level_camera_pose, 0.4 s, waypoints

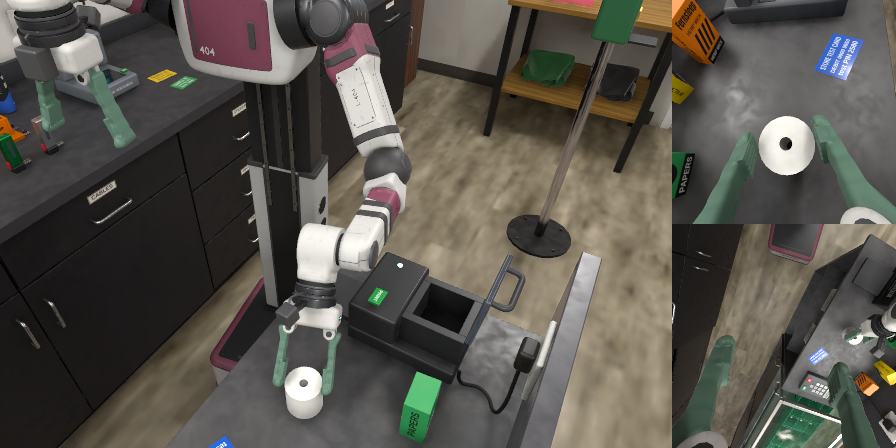R -324 344 581, 0 100 0, 94 0 -35, 100. L -48 702 435, -13 77 -63, -98 0 20, 59. Camera 770, 0 66 75, 100 0 0
R419586395500600500594500465100 L488676359487577437402500520059

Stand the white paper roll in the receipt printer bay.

L488672359487577437402500520053
